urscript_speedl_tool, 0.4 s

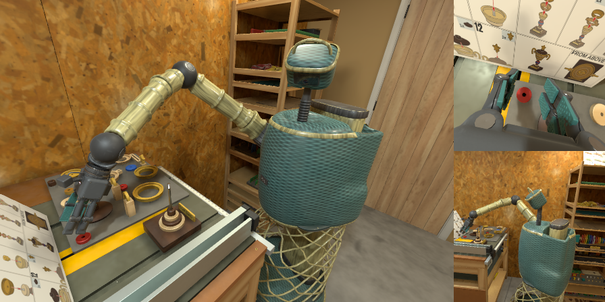R -414 436 442, -40 84 -36, -68 0 74, 52. Base. Camera 1401, 2 41 91, 100 -4 0

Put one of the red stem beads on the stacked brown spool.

speedl(in_tool([-0.004, 0.001, 0.010, 0.00, 0.00, 0.00]), a=5)
rq_move(137)
set_base([0.000, 0.000, 0.000])
